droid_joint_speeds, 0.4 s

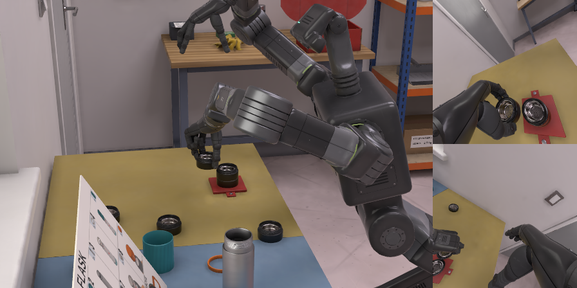R joints 140 34 -63 98 -88 115 -116, 447 -140 345, 0 0 -100, 100 0 0, 96, tips 15 -12 123, 21 106 124, 4 106 125, -13 107 122, -28 104 102. L joints 139 31 -110 120 94 -44 36, 442 -8 85, 1 0 -100, -56 83 0, 52, tips 15 -12 124, 24 -79 125, 6 -79 125, -10 -42 56, -22 -41 51. Torso joints 125. Base. Camera 425 1617 794, 0 -93 -38, -100 1 0

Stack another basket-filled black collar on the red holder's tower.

[0.00, 0.00, 0.00, -0.01, 0.00, 0.00, 0.00, 0.00, 0.000, 0.000, 0.000, 0.000, 0.000, 0.000, 0.000, 0.000, 0.000, 0.000, 0.000, 0.000, 0.000, 0.000, 0.000, 0.15, -0.08, 0.01, 0.33, -0.25, -0.01, 0.60, 0.62, 0.002, -0.011, -0.005, -0.002, 0.005, 0.000, 0.000, 0.003, -0.002, 0.000, 0.000, 0.000, -0.001, -0.002, -0.003, -0.001, 0.000, 0.000, 0.000]
